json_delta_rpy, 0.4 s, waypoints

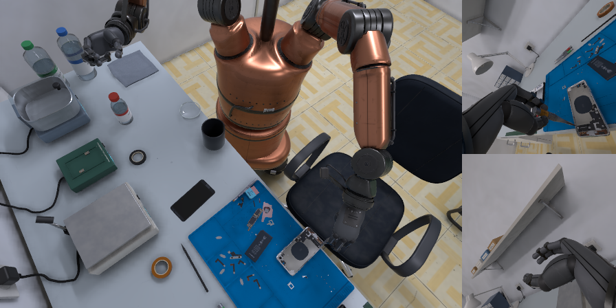R 464 -349 384, 79 60 15, 59 -80 12, 29, tips 13 18 105, 20 60 105, 5 60 105, -9 34 55. L 719 214 121, 19 3 -98, -95 24 -18, 5, tips 7 -30 102, 18 -47 105, 5 -49 106, -8 -26 62. Camera 874 -42 793, -47 -3 -88, -13 99 3

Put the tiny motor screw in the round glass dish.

{"right": {"position": {"x": 0.7, "y": 0.2, "z": -0.2}, "thumb": {"thumb_x": -0.7, "thumb_y": -0.9, "thumb_z": -0.1}, "index": {"index_x": 0.0, "index_y": -0.3, "index_z": 0.0}, "middle": {"middle_x": 0.0, "middle_y": 0.3, "middle_z": 0.0}, "ring": {"ring_x": 0.0, "ring_y": 0.1, "ring_z": -0.3}}, "left": {"position": {"x": -5.6, "y": 3.7, "z": 1.2}, "rotation": {"roll": 1.6, "pitch": -1.9, "yaw": -37.6}, "grip": 0.00, "thumb": {"thumb_x": 2.3, "thumb_y": -5.7, "thumb_z": -1.5}, "index": {"index_x": -0.7, "index_y": 4.3, "index_z": -1.5}, "middle": {"middle_x": 0.0, "middle_y": 2.9, "middle_z": -1.2}, "ring": {"ring_x": -0.2, "ring_y": 0.3, "ring_z": 0.0}}}
